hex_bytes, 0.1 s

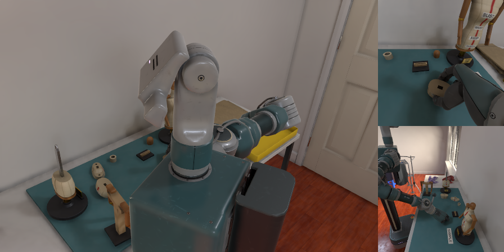R -30 857 1088, -44 89 -10, -23 -1 97, 36, tips 15 20 124, 24 71 125, 6 71 125, -10 41 64, -21 40 58. Base. Camera 891, 3 54 84, 100 -5 0

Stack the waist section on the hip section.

800800800800800800C778008008007FB7E87FE8057ED8078008007EF800800800800800800
